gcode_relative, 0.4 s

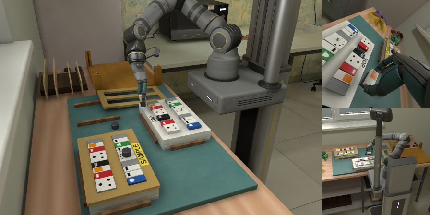R 446 113 916, 0 -1 -100, 21 98 -1, 25, tips 13 13 104, 13 63 105, 6 38 53. Base. Camera 681 949 1321, -30 -83 -46, -94 34 0

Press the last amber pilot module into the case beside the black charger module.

G91 G1 X-10.5 Y22.2 Z0.8 A-0.1 B0.0 C-16.8 S9.4
M100 (thumb) 1.0 0.0 -0.3
